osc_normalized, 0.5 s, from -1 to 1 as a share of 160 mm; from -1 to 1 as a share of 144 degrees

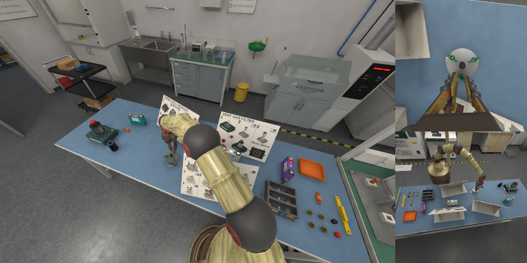R 540 508 122, 1 0 -100, 0 100 0, 19. Base. Camera 55 216 921, 65 15 -75, 22 -97 0

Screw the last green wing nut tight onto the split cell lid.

[0.001, -0.002, -0.063, -0.001, 0.001, 0.197, 1.00, 0.000, 0.000, 0.000]
